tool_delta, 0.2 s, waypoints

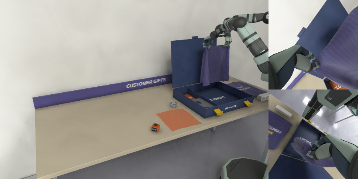R 800 361 1780, -3 91 41, 6 42 -91, 1, tips 15 27 106, 18 42 105, 2 39 105, -10 36 101. L 609 357 1702, -5 99 12, 42 13 -90, 2, tips 12 -26 105, 18 -41 105, 3 -41 106, -11 -39 102. Base. Camera 813, 0 40 92, 100 1 0

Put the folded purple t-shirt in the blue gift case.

R492489513500500500499t502535484i498481490m502492495r501498499 L497483509500500500498t505468485i497519490m502511494r500501499 B500500500
